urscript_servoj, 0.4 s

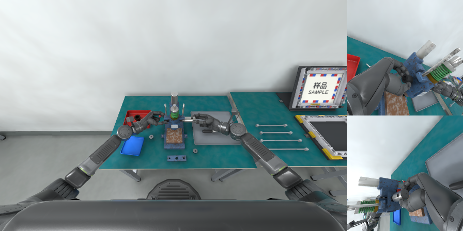R joints 11 41 -31 95 110 -31 37, 449 -118 910, 0 100 0, 89 0 -46, 23, tips 14 27 124, 23 66 125, 6 66 125, -10 40 58, -21 40 52. L joints 12 33 -34 98 96 -21 18, 449 47 910, 0 -97 -24, -100 -1 0, 17, tips 15 -31 124, 24 -63 125, 6 -62 124, -10 -42 56, -22 -42 51. Torso joints 359. Base. Head 0 52. Camera 69 -1 1443, 61 0 -79, 0 -100 0
servoj([0.1926, 0.7224, -0.5368, 1.6532, 1.9228, -0.5432, 0.6504]) # right
rq_move(193) # right
set_thumb([0.014, 0.027, 0.124]) # right
set_index([0.023, 0.066, 0.125]) # right
set_middle([0.006, 0.066, 0.125]) # right
set_ring([-0.010, 0.040, 0.058]) # right
set_little([-0.021, 0.040, 0.052]) # right
servoj([0.2070, 0.5810, -0.6014, 1.7076, 1.6671, -0.3694, 0.3073]) # left
rq_move(211) # left
set_thumb([0.015, -0.031, 0.124]) # left
set_index([0.024, -0.063, 0.125]) # left
set_middle([0.006, -0.062, 0.124]) # left
set_ring([-0.010, -0.042, 0.056]) # left
set_little([-0.022, -0.042, 0.051]) # left
set_torso([0.359])
set_base([0.000, 0.000, 0.0000])
set_head([-0.0012, 0.9084])

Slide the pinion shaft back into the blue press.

servoj([0.2207, 0.7406, -0.5778, 1.6672, 1.8891, -0.5281, 0.7398]) # right
rq_move(233) # right
set_thumb([0.019, 0.062, 0.109]) # right
set_index([0.021, 0.049, 0.119]) # right
set_middle([0.005, 0.048, 0.117]) # right
set_ring([-0.011, 0.042, 0.056]) # right
set_little([-0.021, 0.041, 0.051]) # right
servoj([0.2099, 0.5796, -0.6052, 1.7071, 1.6614, -0.3672, 0.3131]) # left
rq_move(251) # left
set_thumb([0.017, -0.049, 0.118]) # left
set_index([0.022, -0.053, 0.122]) # left
set_middle([0.006, -0.055, 0.121]) # left
set_ring([-0.010, -0.043, 0.056]) # left
set_little([-0.021, -0.041, 0.051]) # left
set_base([0.000, 0.000, 0.0001])
